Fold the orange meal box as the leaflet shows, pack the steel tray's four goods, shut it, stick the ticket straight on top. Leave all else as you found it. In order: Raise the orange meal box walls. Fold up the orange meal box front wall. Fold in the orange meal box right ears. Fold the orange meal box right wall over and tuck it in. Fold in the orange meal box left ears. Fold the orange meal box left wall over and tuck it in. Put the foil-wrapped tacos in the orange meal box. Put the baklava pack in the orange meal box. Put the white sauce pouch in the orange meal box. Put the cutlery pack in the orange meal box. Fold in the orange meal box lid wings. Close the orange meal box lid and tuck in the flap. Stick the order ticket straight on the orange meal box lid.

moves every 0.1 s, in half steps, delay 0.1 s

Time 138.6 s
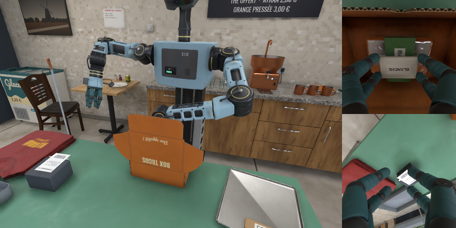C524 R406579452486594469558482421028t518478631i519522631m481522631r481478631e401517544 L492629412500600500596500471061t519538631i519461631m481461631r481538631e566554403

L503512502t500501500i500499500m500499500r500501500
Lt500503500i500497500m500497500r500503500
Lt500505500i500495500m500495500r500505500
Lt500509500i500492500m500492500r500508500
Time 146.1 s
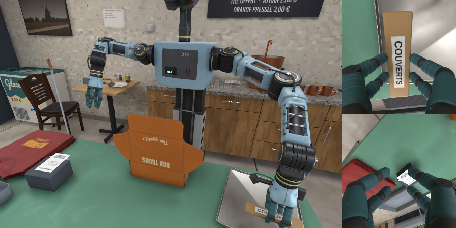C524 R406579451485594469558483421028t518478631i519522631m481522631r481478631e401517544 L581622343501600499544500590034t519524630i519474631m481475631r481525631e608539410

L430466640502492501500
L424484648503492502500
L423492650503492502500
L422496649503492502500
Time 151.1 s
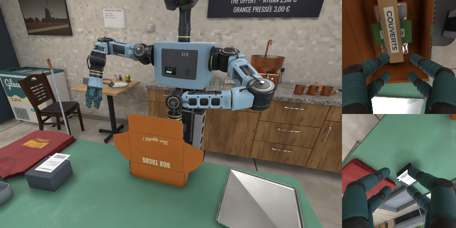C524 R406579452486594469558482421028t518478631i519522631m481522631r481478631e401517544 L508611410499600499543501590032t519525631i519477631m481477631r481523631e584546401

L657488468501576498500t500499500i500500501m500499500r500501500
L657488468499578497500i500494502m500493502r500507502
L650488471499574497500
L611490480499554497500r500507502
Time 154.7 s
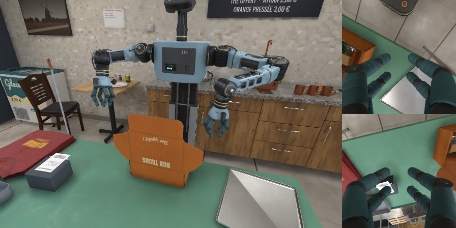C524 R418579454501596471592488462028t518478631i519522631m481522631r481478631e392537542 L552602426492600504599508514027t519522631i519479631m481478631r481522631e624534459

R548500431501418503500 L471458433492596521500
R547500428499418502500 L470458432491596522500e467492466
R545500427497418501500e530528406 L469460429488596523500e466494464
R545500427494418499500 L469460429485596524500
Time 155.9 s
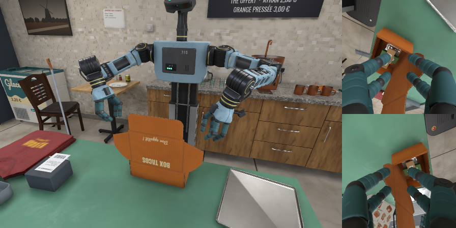C524 R440580420534593487558490581028t518478631i519522631m481522631r481478631e408551500 L537583393467593515509518402027t519522631i519479631m481478631r481522631e605534443

R528516409485452493500 L432502420477560521500
R520514430489470495500 L443506441484536514500
L465506466491518506500
hold
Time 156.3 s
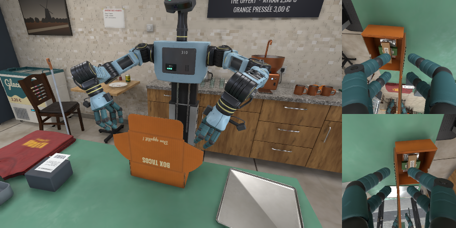C524 R445583405542590492530494595028t518478631i519522631m481522631r481478631e420546485 L527583379461590518470506405027t519522631i519479631m481478631r481522631e587534436

hold
hold
R501500503499500502500
R500502500
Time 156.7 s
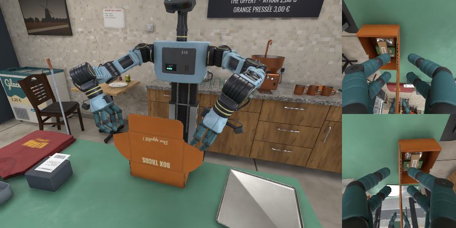C524 R445583404542590491529496595028t518478631i519522631m481522631r481478631e420546485 L526583379461590517469504405027t519522631i519479631m481478631r481522631e586534436

R504510500500500500500 L497500501500498500500
R509520501 L494504501501496498500
R513530501 L490516505
R516536501 L484530507
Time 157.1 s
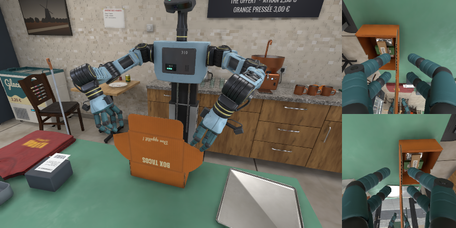C524 R446584404542591491529496596028t518478631i519522631m481522631r481478631e420547485 L526583378461590517470505405027t519522631i519479631m481478631r481522631e586534436

R515536498500502500500 L482540510
R515536498 L481544512
R515536498 L481546512
R516534501 L481544512
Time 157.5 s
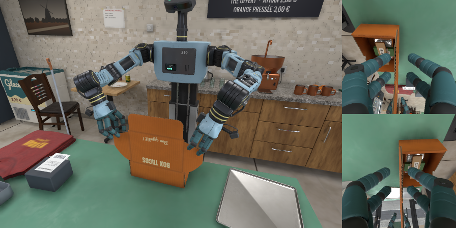C524 R449591403542590491530496595028t518478631i519522631m481522631r481478631e422549484 L523590379461591517470505405027t519522631i519479631m481478631r481522631e584537436

R513524501 L486532510
hold
L497506505
Rt500505500i500495500m500495500r500505500 Lt500495500i500504500m500505500r500495500
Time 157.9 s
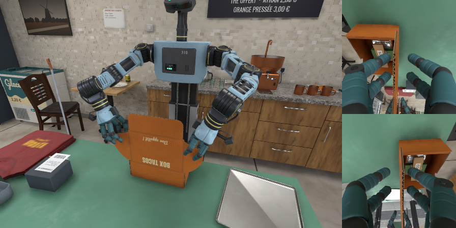C524 R450595403542590491530495595028t518478631i519522631m481522631r481478631e423551484 L521595380461591517470505405027t519522631i519479631m481478631r481522631e583539436

R501500503
Rt500505500i500495500m500495500r500505500 Lt500495500i500504500m500505500
Rt500505500i500495500m500495500r500505500 Lt500495500i500504500m500505500r500495500
Rt500505500i500495500m500495500r500505500 Lt500495500i500504500m500505500r500495500
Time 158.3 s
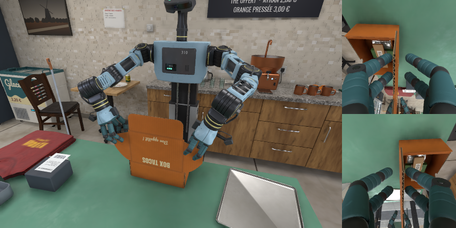C524 R450595403542590491530496595018t518483631i519517631m481518631r481483631e423551484 L521595380461591517471505405019t519517631i519482631m481483631r481517631e583539436

Rt500505500i500495500m500495500r500505500 Lt500495500i500504500m500505500
Rt500505500i500495500m500495500r500505500 Lt500495500i500504500m500505500r500495500
Rt500505500i500495500m500495500r500505500 Lt500495500i500504500m500499500r500495500
Rt500505500i500495500m500495500r500505500 Lt500495500i500504500m500499500
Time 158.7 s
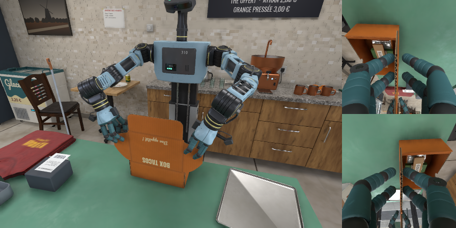C524 R450595403542590491530496595008t518488631i519513631m481513631r481488631e423551484 L521595380461591517470505405010t519512631i519486631m481487631r481513631e583539436

Rt500505500i500495500m500495500r500505500 Lt500495500i500504500m500498500r500495500
Rt500504500i500495500m500494500r500505500 Lt500495500i500504500r500495500
Rt500503499i500496498m500496498r500504498 Lt500497500i500502500r500495500
Rt500507496i500489494m500489494r500510495 Lt500496497i500506497m500508497r500495497
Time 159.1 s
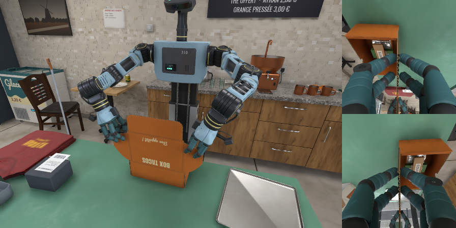C524 R450595403542590491530496595000t518493632i519509632m481509632r481493632e423551484 L521595380461591517471505405000t519506632i519489631m481485631r481507631e583539436

Rt500511494i500482490m500482490r500516491 Lt500492495i500514493m500515494r500489494
Rt500512493i500481489m500481489r500517490 Lt500488493i500520489m500520490r500484490
Ri500482490m500482490r500516491 Lt500489494i500519490m500516492
Rt500511494 Li500518491m500515493r500486492
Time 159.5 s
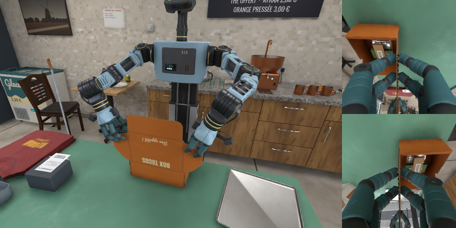C524 R451595402542590491530496595000t518494630i519507630m481508631r481494630e424551484 L521595380461591517471505405000t519505630i519491630m481490629r481504630e583539436

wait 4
R499496506 L501496506
R497496508
hold
L500496504
hold
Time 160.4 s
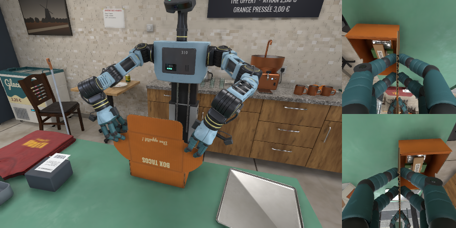C524 R451595403542590491530496595000t518494630i519507630m481508631r481494630e423551485 L520595381461591517470505405000t519505630i519491630m481490630r481504630e583539437

hold
R500496507504522500500 L502496508503478499500
R504496509509546501500 L503496514505454496500e538496507
R508496517508564503500 L503496521503436495500e560496514
R512494522503572502500 L504494528500428496500e569492517
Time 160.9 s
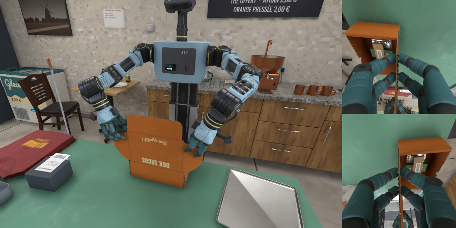C524 R450595403541591489538494592000t518494630i519507630m481508631r481494630e422552486 L520595381461591514479506402000t519505630i519491630m481490630r481504630e586540437

R516496524500574504500 L502494532498426496500
R517496525500576504500 L498494534497426498500
R521496523500576504500 L494496532497424498500
R522498521498576503500 L490496531497424498500
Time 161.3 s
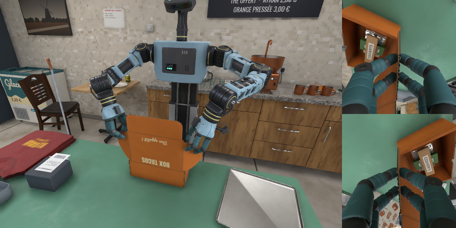C524 R452594406531592476571495570000t518493630i519507630m481508631r481495630e417557493 L521595384461592498518505402000t519505630i519492630m481490630r481504629e597538440

R526498519496574502500 L490498531496424500500
R528500520493574503500 L488498535493426500500
R530500523488572504500 L487500536489426503500
R531502526483572504500e508522510 L486502541485428505500
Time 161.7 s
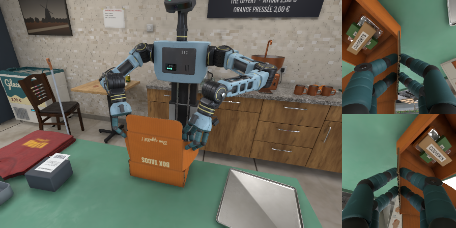C524 R455594408517592464593497537000t518493630i519507630m481508630r481494630e416560497 L520595388467592480556502417000t519505630i519492630m481490630r481504630e602537442

R533504527479572503500 L485504543483428508500e497508501
R534506526477572502500 L485506543479428511500e494510499
R534508526474570500500 L485510540477430514500
R535512527471566501500 L486514541473434516500
